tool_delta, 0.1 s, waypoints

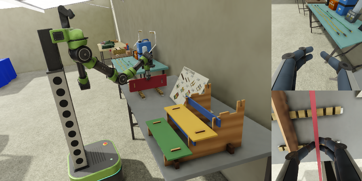R 52 537 1757, 0 100 0, 23 0 -97, 2, tips 0 -9 145, 12 10 147, -12 10 146. L -531 420 2192, 16 57 80, 98 0 -19, 19, tips 0 18 146, 12 -18 146, -12 -17 147. Base. Camera 692, -4 35 94, 99 12 0

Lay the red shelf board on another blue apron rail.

R502503481499500501498t500528482i500475487m500477488 L500500499500500500499t500500500i500500500m500500500 B500500500
